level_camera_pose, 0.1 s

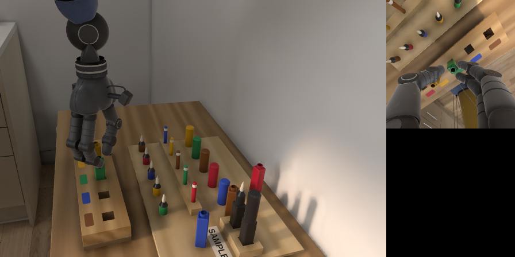R -181 413 627, 3 100 -5, -39 -3 -92, 26, tips 0 -25 177, 15 24 179, -15 23 178. Camera 517, 3 47 88, 100 -6 0
R455603407503600495461497408026t500500500i500500500m500500500

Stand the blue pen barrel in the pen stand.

R457591405503600496460497408035t500496500i500504499m500505500
